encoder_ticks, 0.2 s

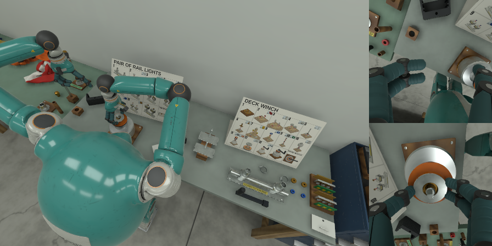R joints 116 17 -74 101 -79 86 111, 289 133 168, 1 1 -100, -100 5 -1, 46, tips 0 -33 145, 12 30 147, -12 30 146. L joints 89 112 -55 124 -63 97 -26, 313 377 263, 0 0 -100, 42 -91 1, 77, tips 0 79 144, 12 -15 131, -12 -15 130. Torso joints 467. Base. Camera -119 -320 954, 54 14 -83, 37 -93 9
3364,2239,1206,3192,1152,3027,3309,46,0,-33,145,12,30,147,-12,30,146,3061,3319,1418,3463,1335,3149,1751,77,0,79,144,12,-15,131,-12,-15,130,467,0,0,2048

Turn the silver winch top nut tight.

3365,2240,1207,3194,1153,3027,3310,31,0,-24,144,12,24,145,-12,25,146,3061,3319,1418,3464,1335,3149,1751,77,0,79,144,12,-15,131,-12,-15,130,467,0,0,2048
